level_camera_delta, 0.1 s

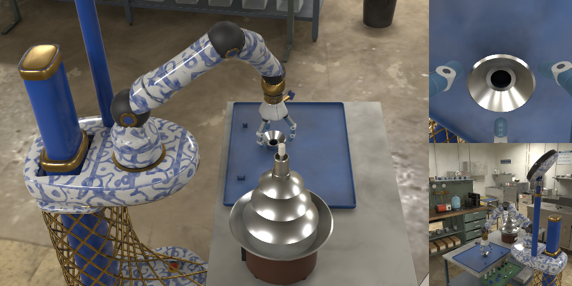R 115 1289 1561, 0 100 0, 27 0 -96, 94, tips 0 -55 147, 48 27 147, -48 28 146. Base. Camera 2123, -4 64 77, 100 6 0

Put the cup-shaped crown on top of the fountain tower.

R500519500500500499501t500500500i500500500m500500500 B500500500
